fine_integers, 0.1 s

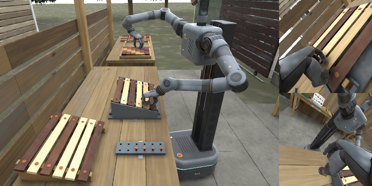R 418 -420 291, 0 1 -100, -77 64 1, 43, tips 17 17 124, 26 77 125, 6 76 125, -15 77 121. L 469 238 66, 16 -1 -99, -87 47 -15, 9, tips 17 -28 108, 26 -64 108, 6 -44 75, -13 -40 67. Base. Camera 692 1239 702, -15 -87 -47, -99 17 -1
41808,-41954,29127,-13381,28406,119,4272,1674,1731,12382,2625,7662,12458,560,7643,12451,-1523,7655,12115,46911,23770,6599,-15409,25766,-1366,941,1725,-2798,10778,2553,-6403,10828,560,-4375,7475,-1310,-4015,6662,0,0,0

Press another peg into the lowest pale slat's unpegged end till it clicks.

41797,-41948,29124,-13382,28405,119,4272,1666,1744,12382,2617,7675,12458,560,7648,12447,-1492,7612,12114,47136,23801,5489,-15415,25778,-1347,1046,1713,-2792,10777,2563,-6464,10862,560,-4395,7409,-1329,-4013,6673,1,0,-5
